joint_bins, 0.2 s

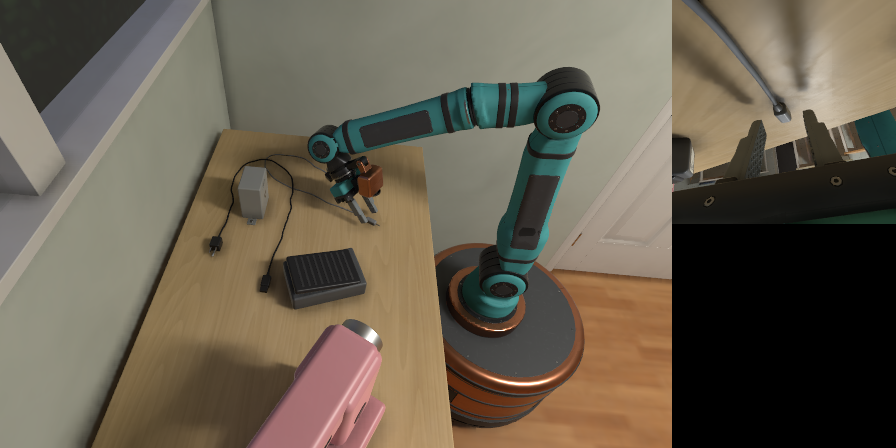R joints 10 3 115 18 102 -157, 512 -13 29, -56 40 -72, -58 -81 0, 40. Base. Camera 624 782 879, -2 -66 -75, -100 -4 6

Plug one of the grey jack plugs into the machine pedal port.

128 128 129 129 127 128 94 128 128 128
